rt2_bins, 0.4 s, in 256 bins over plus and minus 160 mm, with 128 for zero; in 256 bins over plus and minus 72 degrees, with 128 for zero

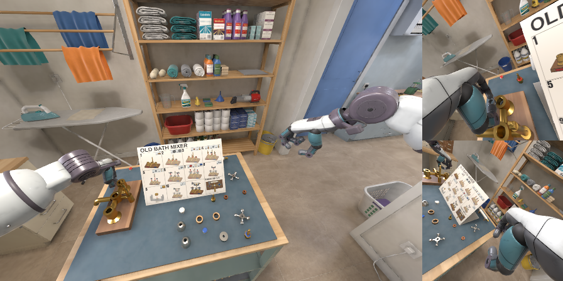R 482 -416 344, 0 0 -100, 87 50 0, 14, tips 24 34 133, 26 83 135, 9 55 93. L 642 366 145, 1 -1 -100, -94 -34 -1, 7, tips 24 -39 133, 26 -76 135, 9 -56 78. Base. Camera 125 -16 706, 79 -15 -59, -18 -98 0

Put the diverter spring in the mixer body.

0 128 128 128 128 128 128 225 128 128 128 128 128 128 128 128 128 94 125 120 128 128 144 255 128 128 128 128 128 128 128 128 128 128 128 128
